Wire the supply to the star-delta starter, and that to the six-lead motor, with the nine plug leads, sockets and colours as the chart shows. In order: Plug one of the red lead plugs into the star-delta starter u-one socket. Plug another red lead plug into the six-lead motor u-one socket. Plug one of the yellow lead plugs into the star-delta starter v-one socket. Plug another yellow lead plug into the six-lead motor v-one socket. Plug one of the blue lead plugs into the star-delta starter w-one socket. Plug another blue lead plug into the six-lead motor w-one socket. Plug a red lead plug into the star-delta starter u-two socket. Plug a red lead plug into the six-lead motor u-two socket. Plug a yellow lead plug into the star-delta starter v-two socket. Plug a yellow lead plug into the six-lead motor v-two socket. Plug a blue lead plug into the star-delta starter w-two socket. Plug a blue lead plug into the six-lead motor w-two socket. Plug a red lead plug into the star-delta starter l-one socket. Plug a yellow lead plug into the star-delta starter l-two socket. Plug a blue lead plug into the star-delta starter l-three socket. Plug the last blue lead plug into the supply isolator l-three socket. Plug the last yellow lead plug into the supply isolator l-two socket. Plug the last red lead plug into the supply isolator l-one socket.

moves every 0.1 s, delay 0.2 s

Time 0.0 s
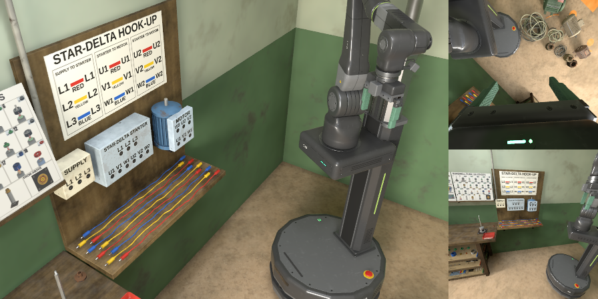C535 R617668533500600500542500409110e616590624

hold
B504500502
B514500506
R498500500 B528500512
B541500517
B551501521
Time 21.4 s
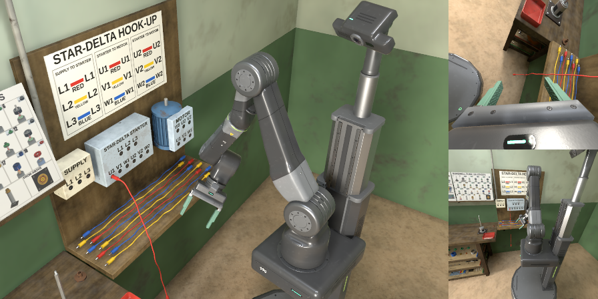C535 R476766520450578463413456523089e522626519

R488564504480517501500
R487564504480517502500
R487564505481517502500
R485564504482516501500
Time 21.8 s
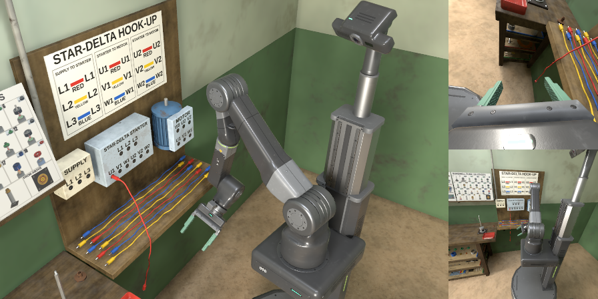C535 R472793522438565455424467556089e504656550

R481563503483515501500
R476561502486513501500
R472559501489510501500
R468557500491508501500
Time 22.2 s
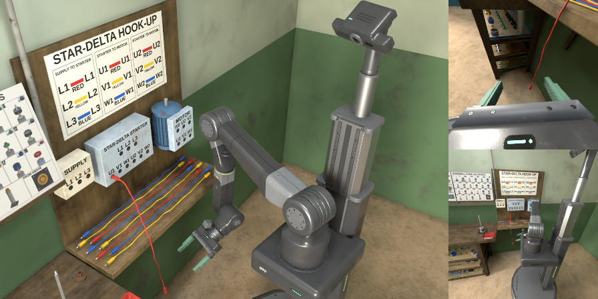C535 R464821524427551455441484579089e496695567

R465556499492507501500
R468550499493506500500
R473542499495505500500
R480529499497504500500
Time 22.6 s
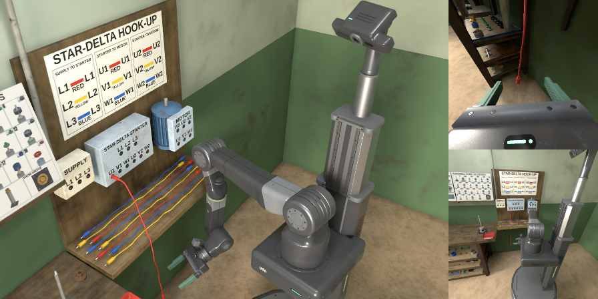C535 R451846524421544458451495587089e489724565

R487518499498502500500
R493508500
hold
R499499499500500500500
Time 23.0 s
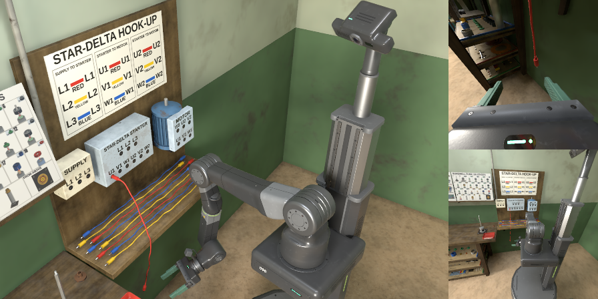C535 R443858524419542460455500589089e486739559

hold
hold
hold
hold
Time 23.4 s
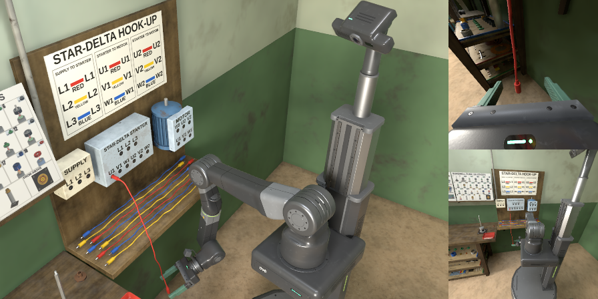C535 R443858524419542460455500589089e485740559

hold
hold
hold
hold
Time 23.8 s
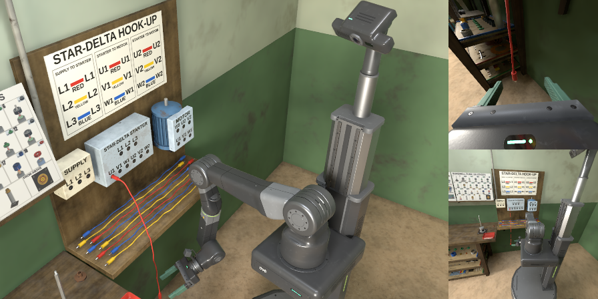C535 R443858524419542460455500589089e485740559

hold
hold
hold
hold
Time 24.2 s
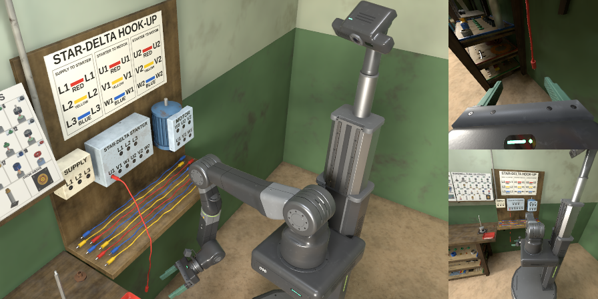C535 R443858524419542459455500589089e485740559

hold
hold
hold
hold
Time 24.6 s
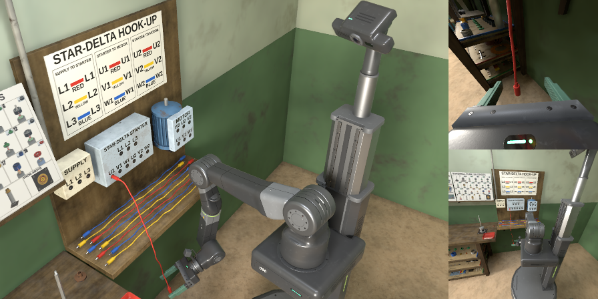C535 R443858524419542459455500589089e485740559

hold
hold
hold
hold
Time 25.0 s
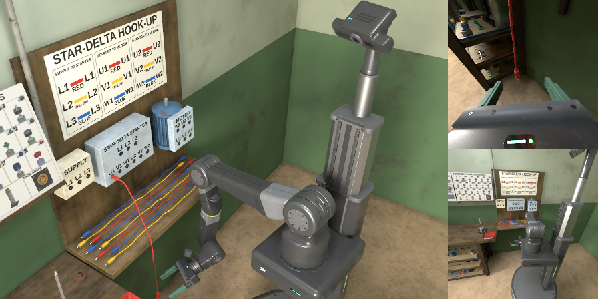C535 R443858524419542459455500589089e485740559

hold
hold
hold
hold
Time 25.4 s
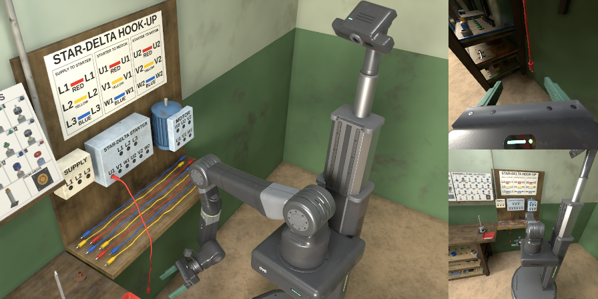C535 R443858524419542459455500589089e485740559

hold
hold
hold
hold
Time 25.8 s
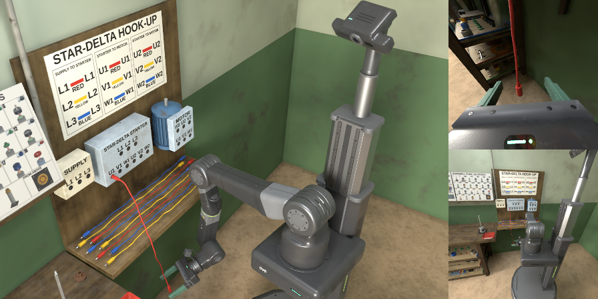C535 R443858524419542459455500589089e485740559

hold
hold
hold
hold
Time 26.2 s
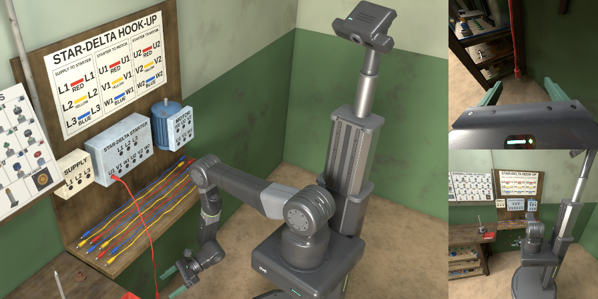C535 R443858524419542459455500589089e485740559

hold
hold
hold
hold
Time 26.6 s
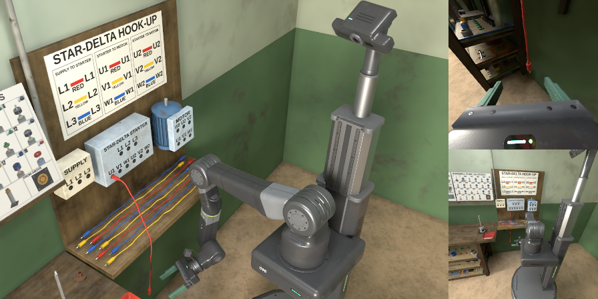C535 R443858524419542459455500589089e485740559

hold
hold
hold
hold
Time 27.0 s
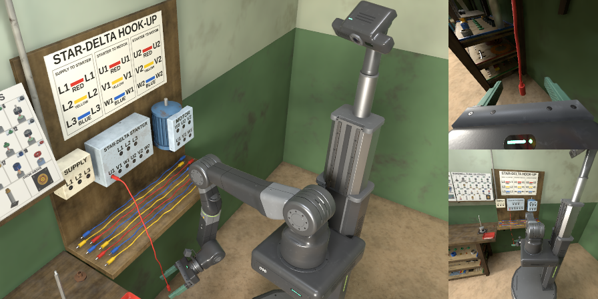C535 R443858524419542459455500589089e485740559

hold
hold
hold
hold
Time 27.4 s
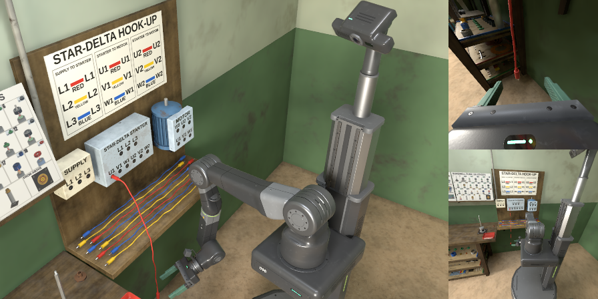C535 R443858524419542459455500589089e485740559

hold
hold
hold
hold
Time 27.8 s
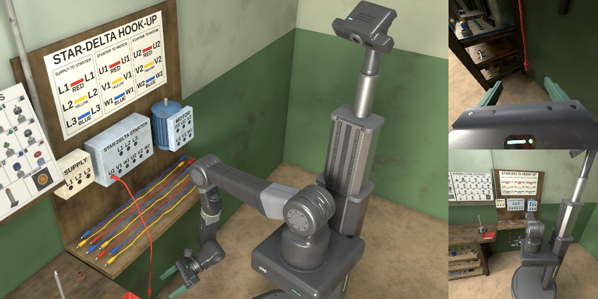C535 R443858524419542459455500589089e485740559

hold
hold
hold
hold
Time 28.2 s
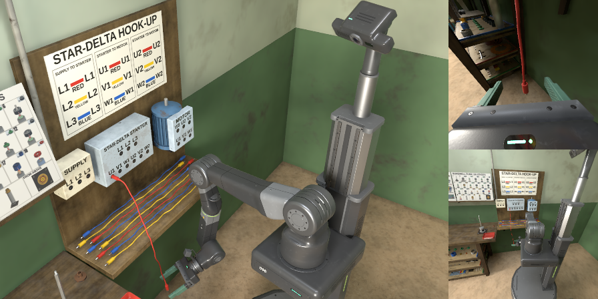C535 R443858524419542459455500589089e485740559

hold
hold
hold
hold
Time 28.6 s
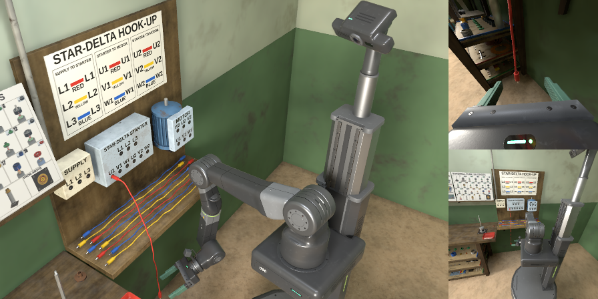C535 R443858524419542459455500589089e485740559

hold
hold
hold
hold
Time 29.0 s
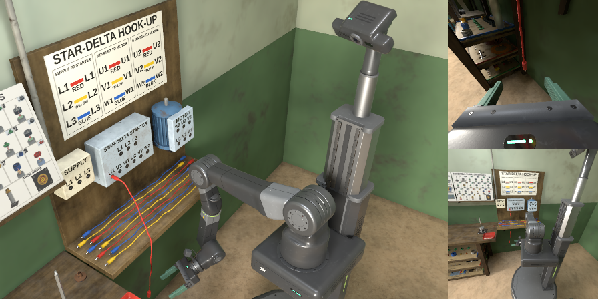C535 R443858524419542459455500589089e485740559

hold
hold
hold
hold
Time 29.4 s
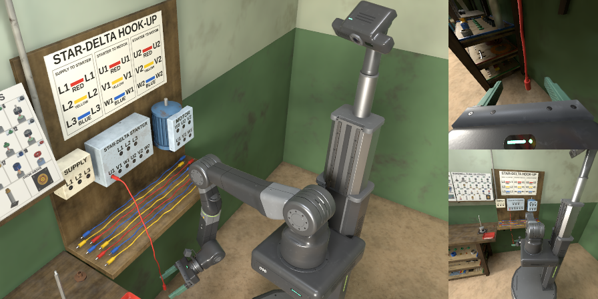C535 R443858524419542459455500589089e485740559

hold
hold
hold
hold
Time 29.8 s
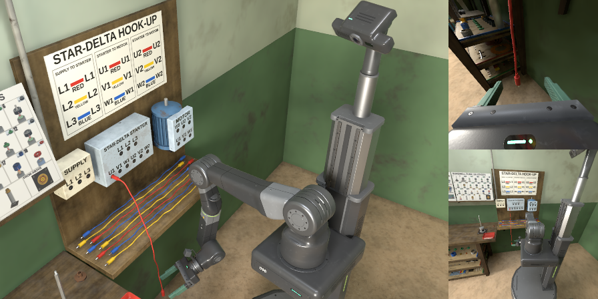C535 R443858524419542459455500589089e485740559

hold
hold
hold
hold
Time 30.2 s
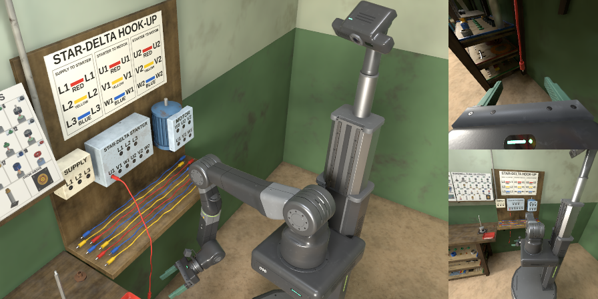C535 R443858524419542459455500589089e485740559

hold
hold
hold
hold
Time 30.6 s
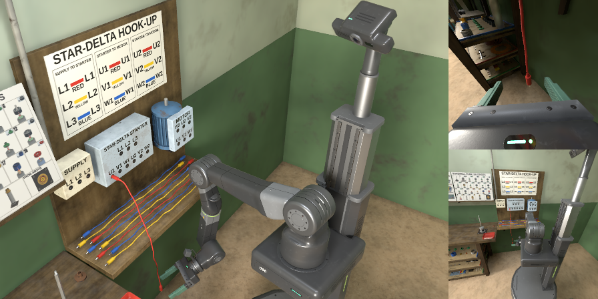C535 R443858524419542459455500589089e485740559

hold
hold
hold
hold
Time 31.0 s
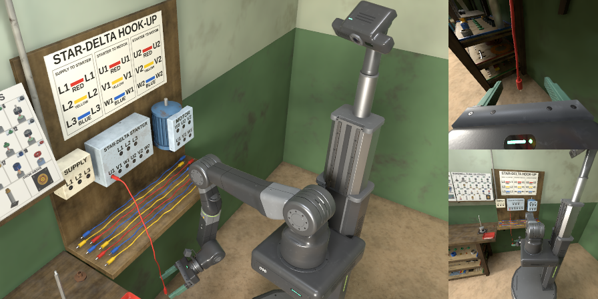C535 R443858524419542459455500589089e485740559

hold
hold
hold
hold
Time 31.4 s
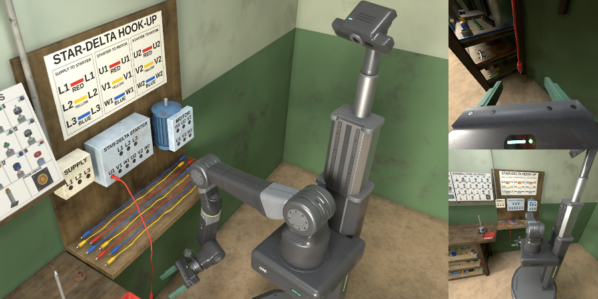C535 R443858524419542459455500589089e485740559

hold
hold
hold
hold
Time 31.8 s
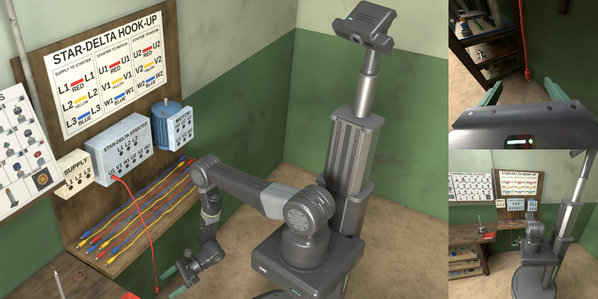C535 R443858524419542459455500589089e485740559

hold
hold
hold
hold
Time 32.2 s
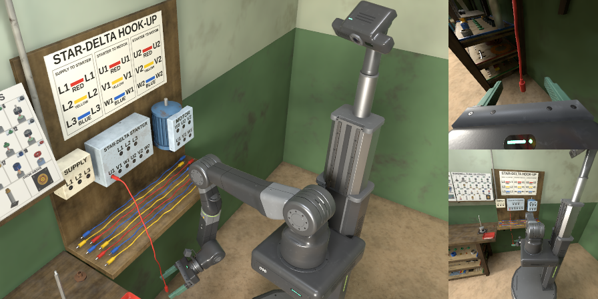C535 R443858524419542459455500589089e485740559

hold
hold
hold
hold
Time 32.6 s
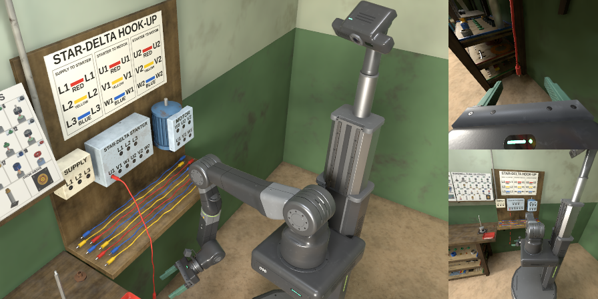C535 R443858524419542459455500589089e485740559

hold
hold
hold
hold
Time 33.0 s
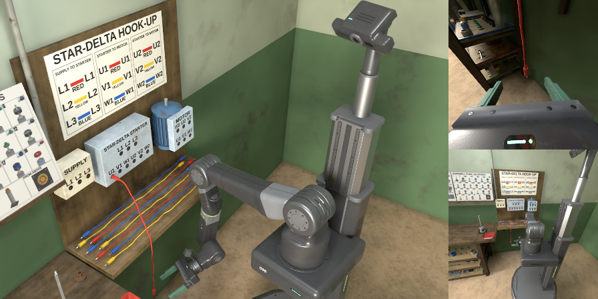C535 R443858524419542459455500589089e485740559

hold
hold
hold
hold
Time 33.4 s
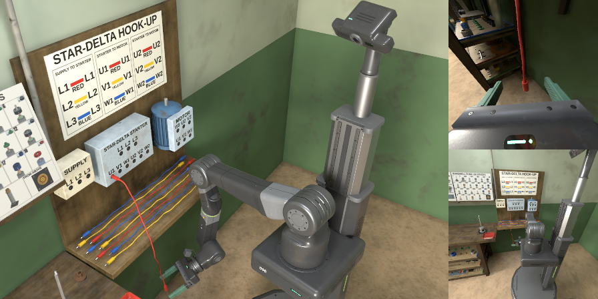C535 R443858524419542459455500589089e485740559

hold
hold
hold
hold
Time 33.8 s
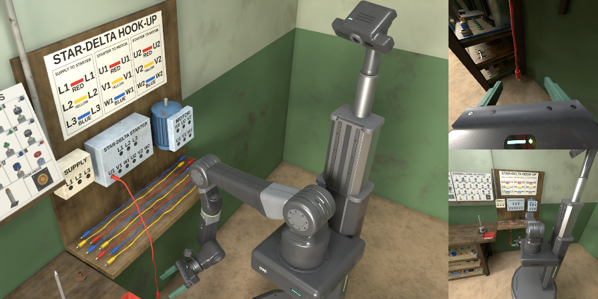C535 R443858524419542459455500589089e485740559

hold
hold
hold
hold
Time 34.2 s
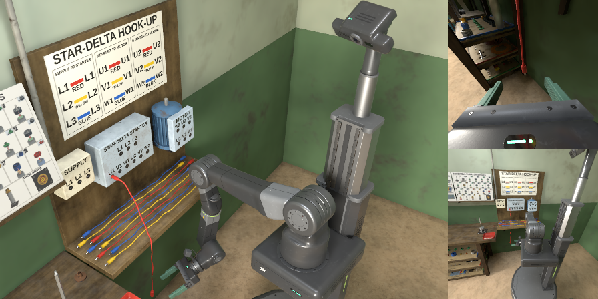C535 R443858524419542459455500589089e485740559

hold
hold
hold
hold
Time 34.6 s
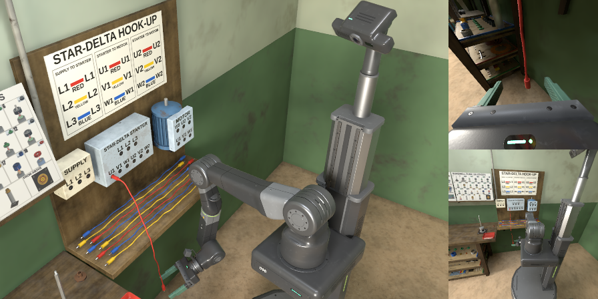C535 R443858524419542459455500589089e485740559

hold
hold
hold
hold
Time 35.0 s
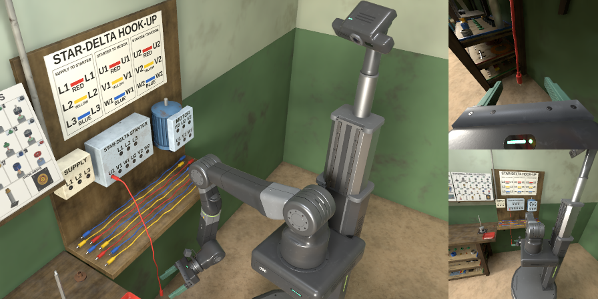C535 R443858524419542459455500589089e485740559

hold
hold
hold
hold
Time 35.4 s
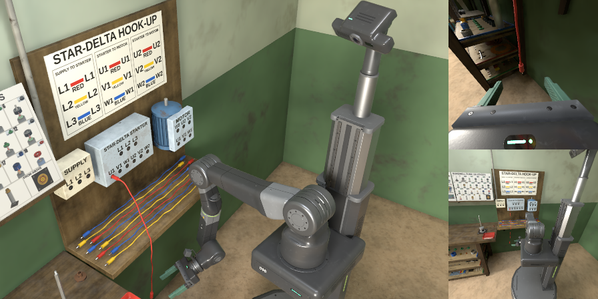C535 R443858524419542459455500589089e485740559

hold
hold
hold
hold
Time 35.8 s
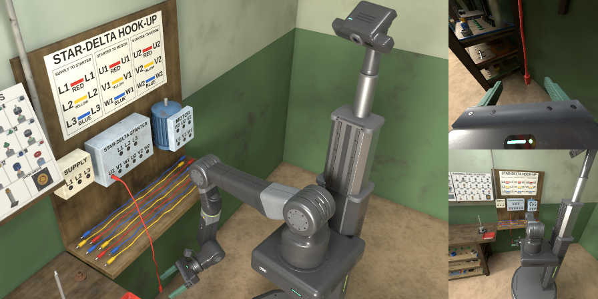C535 R443858524419542459455500589089e485740559

hold
hold
hold
hold
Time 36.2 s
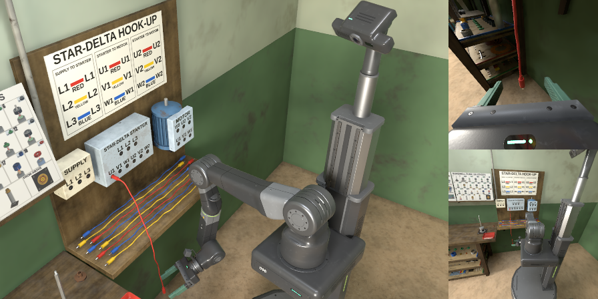C535 R443858524419542459455500589089e485740559

hold
hold
hold
hold
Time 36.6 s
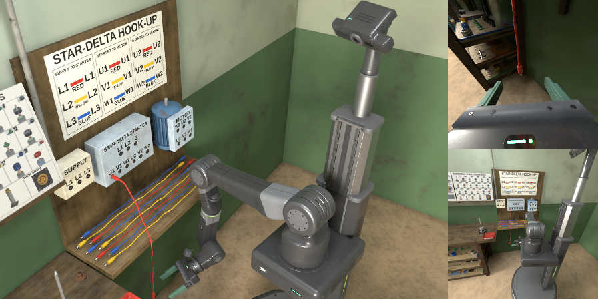C535 R443858524419542459455500589089e485740559

hold
hold
hold
hold
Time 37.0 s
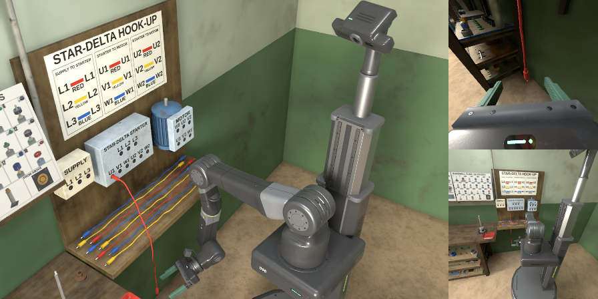C535 R443858524419542459455500589089e485740559

hold
hold
hold
hold
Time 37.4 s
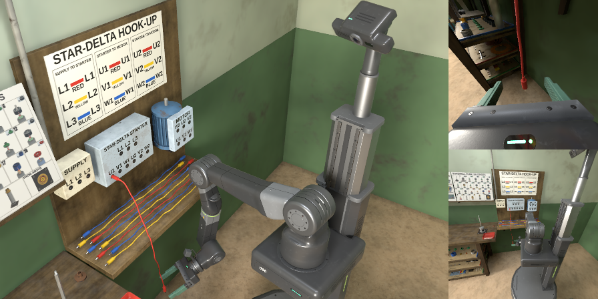C535 R443858524419542459455500589089e485740559

hold
hold
hold
hold
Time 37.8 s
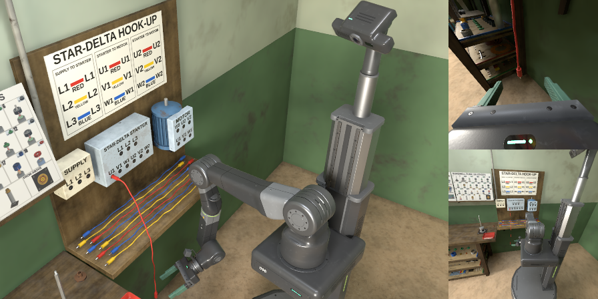C535 R443858524419542459455500589089e485740559

hold
hold
hold
hold
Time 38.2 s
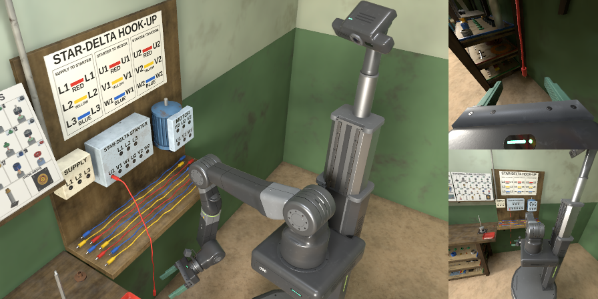C535 R443858524419542459455500589089e485740559

hold
hold
hold
hold
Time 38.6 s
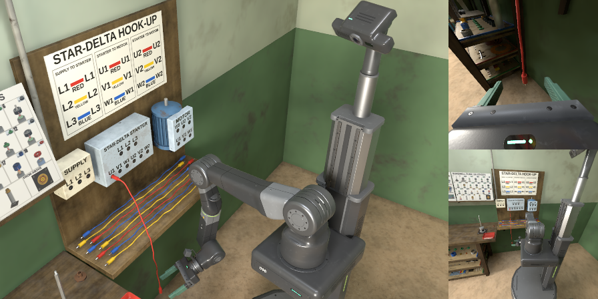C535 R443858524419542459455500589089e485740559

hold
hold
hold
R492503496500500500460
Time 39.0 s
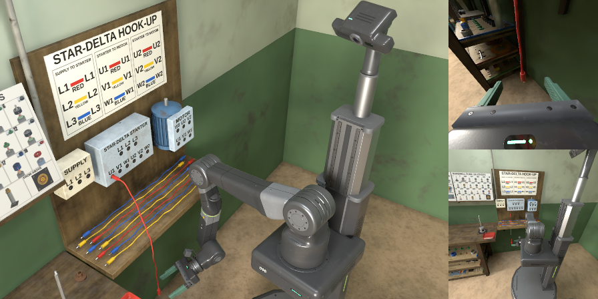C535 R443858524419542459455500589089e485740559

R484505492
R483504491
R486501492500501500500
R490499495
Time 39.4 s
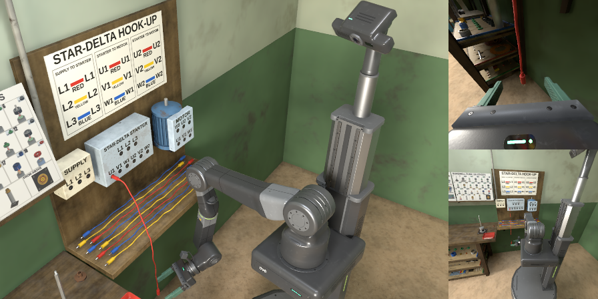C535 R438860522419542459455500589089e483741556

R495499497
R498499499
hold
R500500499500500500460
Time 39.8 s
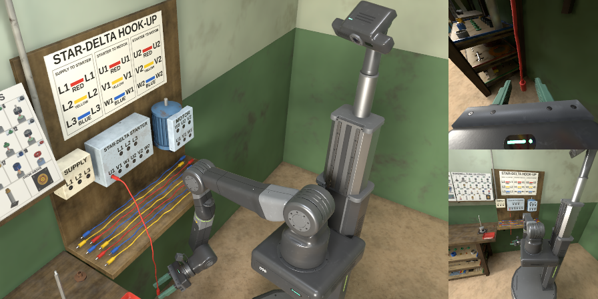C535 R435860520419542460456500590049e480741553

R500500499500500500460
R501499499500500500471
R501499500
hold
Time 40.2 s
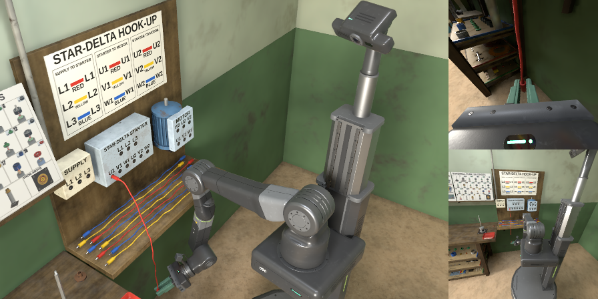C535 R435860520419542460456500590012e480741552

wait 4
R499500499
hold
hold
hold
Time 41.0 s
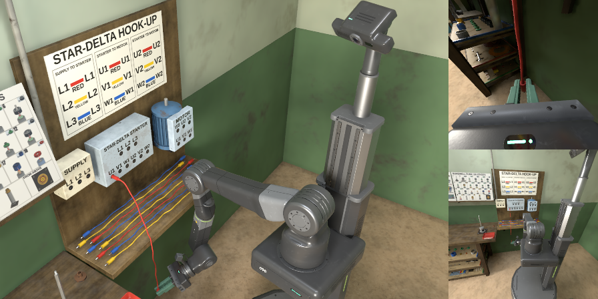C535 R435860520419542460456500590011e480741552

R505493499502499500500
R511486498503497500500
R520475497505495500500
R528465495507494499500
R535456494509492499500
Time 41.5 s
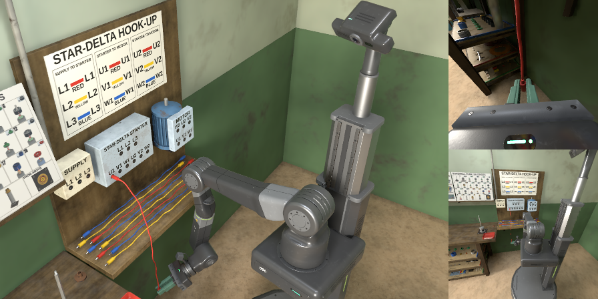C535 R437857519419543459454498589011e480738553

R539450494511490499500
R540447497513488499500
R539446501515487499500
R536444506517485499500
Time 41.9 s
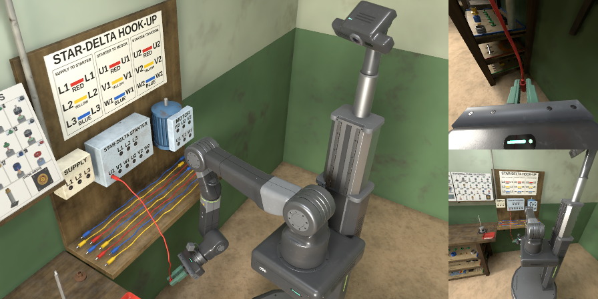C535 R451839518425550457445487582011e484717559

R534443510519484499500
R533443513520482499500
R533443515521482498500
R532443516521482498500
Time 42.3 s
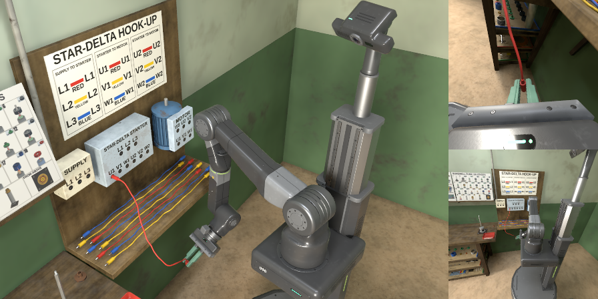C535 R467815520435562457429469563011e493686561

R532443516521482498500
R532444516522482498500
R530444517522482498500
R525444521522482498500
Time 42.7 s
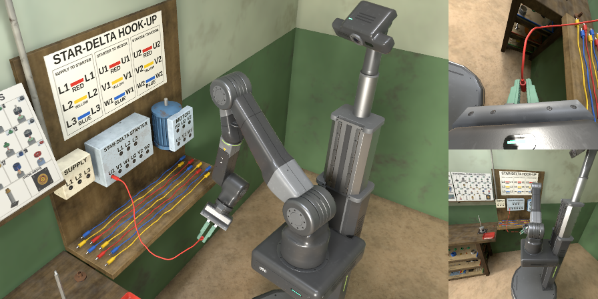C535 R481790527447576462415456530011e509651549

R519445526522482498500
R511446532522482498500
R504447538523482498500
R500448542523482498500
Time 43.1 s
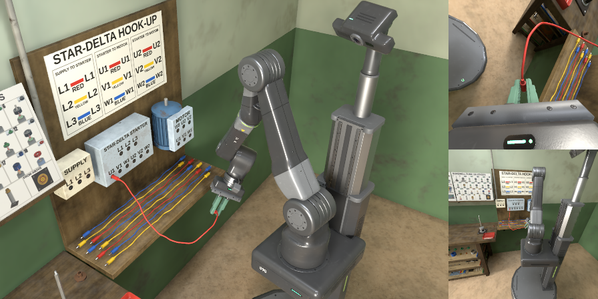C535 R493766536457587476412454491011e529625524

R498448543523482499500
R496449543523482499500
R493453542522482498500
R485465542521483498500
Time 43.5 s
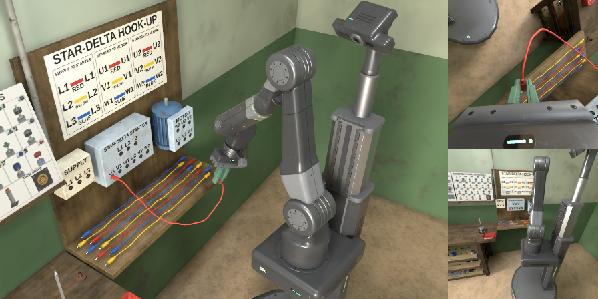C535 R494743554463593495419465454011e545615506

R475479540519485499500
R465495537517487500500
R459507534514489500500
R460513529511492500500
